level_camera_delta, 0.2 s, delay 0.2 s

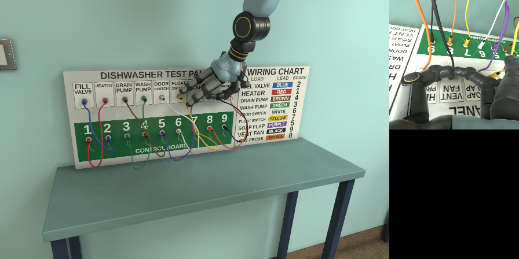R 79 220 943, -31 86 40, -87 -9 -48, 0, tips 0 -14 157, 30 114 165, 0 8 159, -30 118 163. Camera 450, 1 34 94, 100 -3 0

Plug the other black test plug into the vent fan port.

R500502500500500500500t500507497i500497502m500488494r500495503
